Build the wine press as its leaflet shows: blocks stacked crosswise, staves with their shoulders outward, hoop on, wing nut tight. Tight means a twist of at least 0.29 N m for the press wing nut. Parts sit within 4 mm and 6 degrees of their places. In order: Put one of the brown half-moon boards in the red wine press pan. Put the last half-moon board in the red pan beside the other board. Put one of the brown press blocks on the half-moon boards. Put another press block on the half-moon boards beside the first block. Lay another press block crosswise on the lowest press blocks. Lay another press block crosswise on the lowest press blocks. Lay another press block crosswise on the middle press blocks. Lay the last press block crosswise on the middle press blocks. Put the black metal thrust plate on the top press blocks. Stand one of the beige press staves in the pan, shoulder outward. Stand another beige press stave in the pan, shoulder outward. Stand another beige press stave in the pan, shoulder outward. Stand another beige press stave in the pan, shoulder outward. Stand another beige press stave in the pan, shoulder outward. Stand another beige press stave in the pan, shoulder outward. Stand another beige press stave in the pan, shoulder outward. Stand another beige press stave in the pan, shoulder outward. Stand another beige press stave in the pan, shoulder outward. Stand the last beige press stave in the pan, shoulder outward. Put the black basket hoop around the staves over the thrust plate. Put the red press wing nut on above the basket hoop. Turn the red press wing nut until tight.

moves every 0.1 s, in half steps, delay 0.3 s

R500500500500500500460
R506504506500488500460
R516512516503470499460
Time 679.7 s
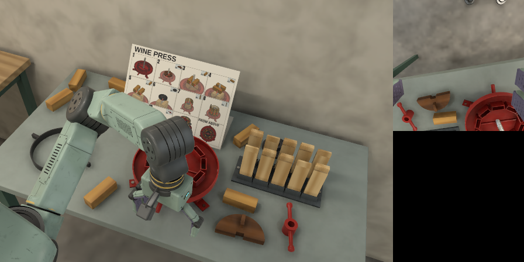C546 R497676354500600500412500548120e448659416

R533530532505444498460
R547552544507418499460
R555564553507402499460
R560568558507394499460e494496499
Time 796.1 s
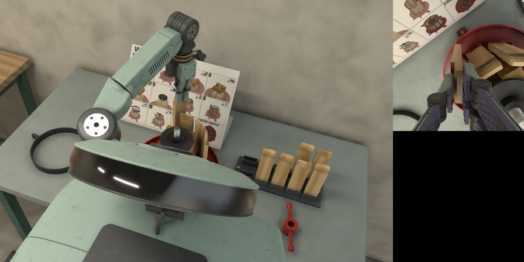C546 R499697477500600500552500415008e450669408

hold
R500500500500500500500
hold
R501504498503502499500
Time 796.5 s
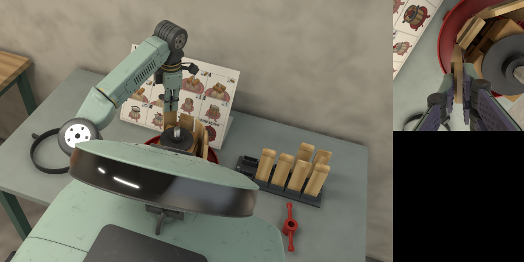C546 R493699469500600499530499404008e443670402

R501510498504504500500
R498518499
R500522500e493496492
R500530500e495488488
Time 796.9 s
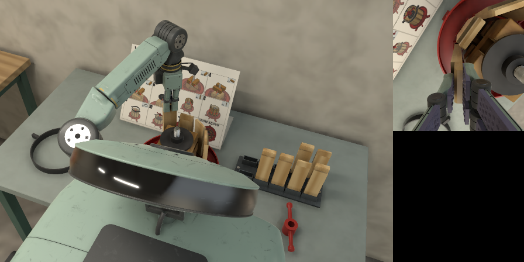C546 R493699469500600500529500404008e443671402

R500532500e494494490
R500532500e491508495
R500530500
R500518500
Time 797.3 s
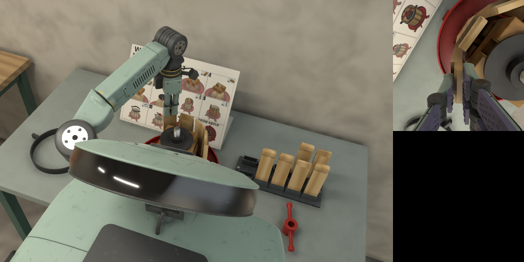C546 R493704469500600501528501404008e441670400

R500506500
hold
hold
R500502500500500500514
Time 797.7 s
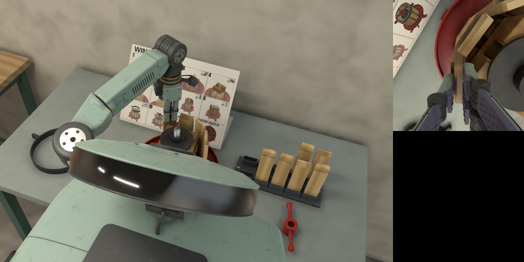C546 R493709469500600501528501404008e440672399

R500502500500500500513
hold
hold
hold
hold
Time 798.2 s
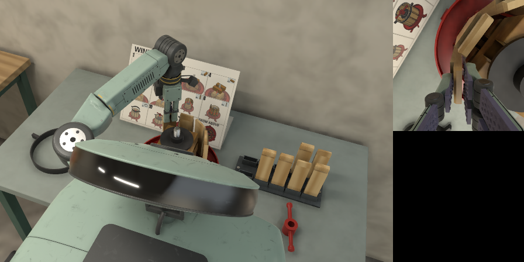C546 R493710469500600501528501404015e440672399

R500488500
R500468500
R506454501500496500500
R516458500500490500500
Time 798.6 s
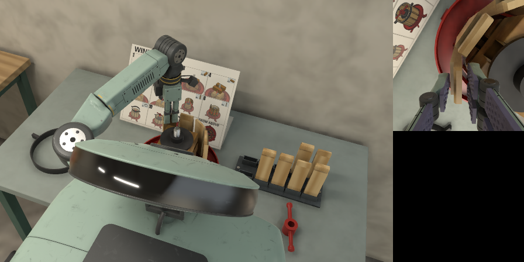C546 R493709469500600501528501404021e440672399

R539468496500474500500
R571478491499452502500
R603486486499434502506
R622494485500422500500
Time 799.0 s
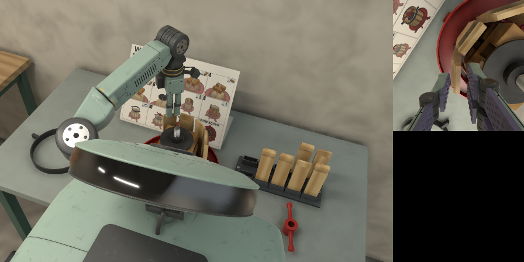C546 R495701469500600501533501406021e442668400

R630502482500416500500e566486543
R632508483500414500500e572496548
R633512482501414498500e576508553
R630514482501414498500e579500543
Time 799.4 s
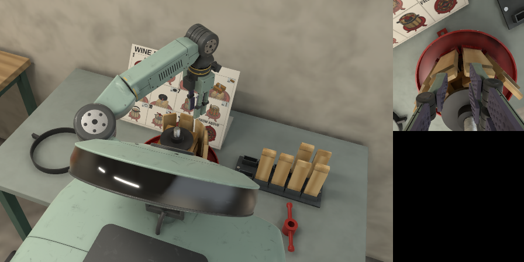C546 R516699467499600501573501432027e452661405

R631518481501412498500e584512546
R630520480500414500500e590506540
R630522480501414498500e594514537
R632522479501414498500e599512531
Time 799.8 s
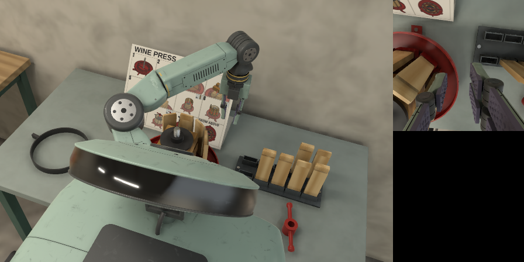C546 R543701463499600500599501486027e468661415

R631524478501416498500e602506522
R631524478501416498500e608496511
R626524478503418499500e606504506
R626522478503418499500e611522506
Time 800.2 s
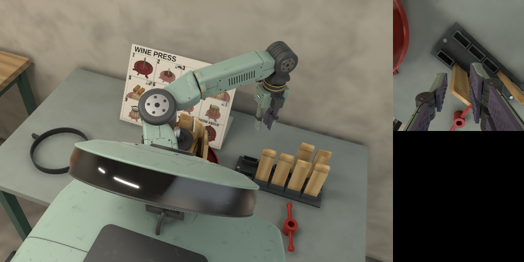C546 R570706459499600499589501545027e488663423

R608520482501430498500e597524503
R586516485501446498500
R549508493503466499500
R523504496
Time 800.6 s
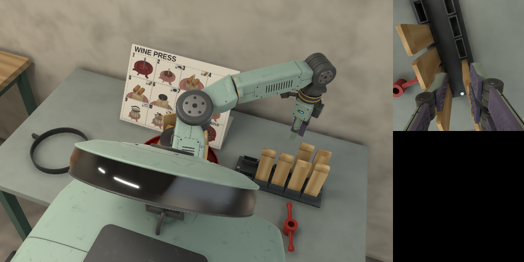C546 R597710455499600499551501586027e510664425

R504502500501496498500
hold
hold
R499518502
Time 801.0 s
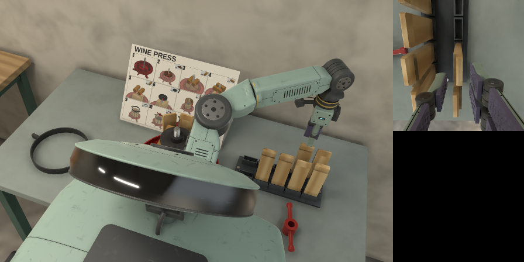C546 R606712453499600500532500595027e522666424

R499538502
R498548504
R499538502
R498526499
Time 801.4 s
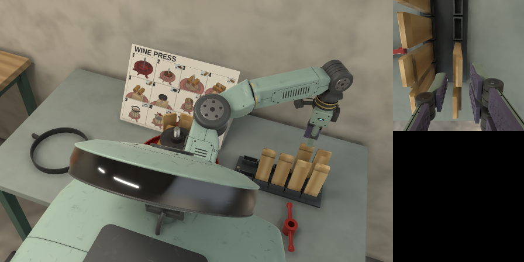C546 R606715453500600500532500595027e522667424

R498516499500500500473
hold
hold
hold
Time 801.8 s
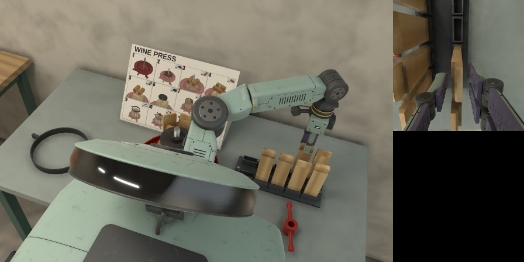C546 R605722453500600500532500595027e520670426

hold
hold
hold
hold
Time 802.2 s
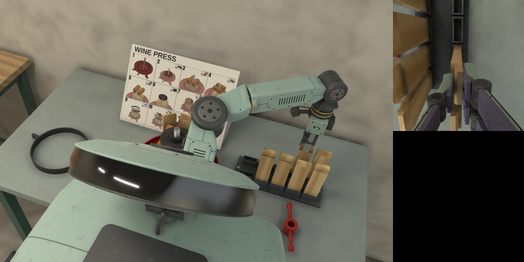C546 R605722453500600500532500595009e520670426

R500496500
R500476500
R500456500
R489448503500504500500
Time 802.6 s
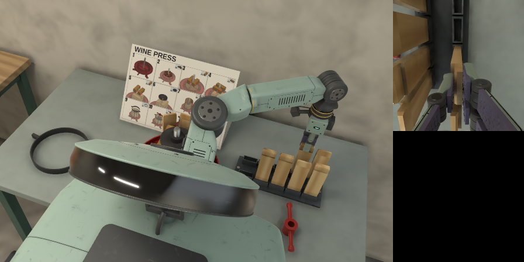C546 R605722453500600500532500595008e520670426

R471456511500510500500
R436462525500518500500
R404464539500528500500
R382468545498536499500
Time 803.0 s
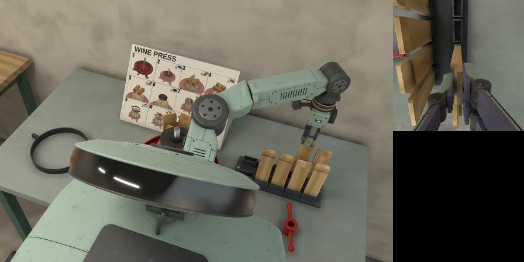C546 R604714454500600500534500594008e520667425

R371470548499538502500
R370474545499540502500
R372474546499542502500
R370476545499544502500
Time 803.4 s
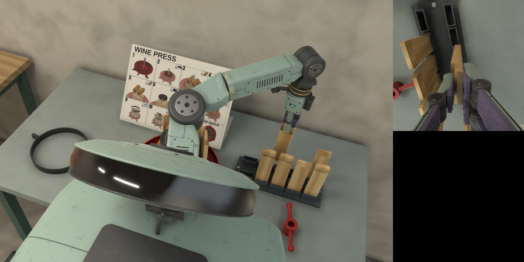C546 R584707461501600500553500585008e506664425

R371478544500544500500
R368478542500544500500e420512484
R367480539500546500500
R367482539499548502500
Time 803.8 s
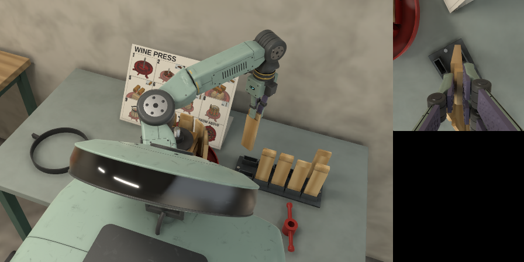C546 R557702470500600500576500565008e487664423

R365484538499548502500
R366484536500548500500
R366486532500550500500
R368488528502552501500
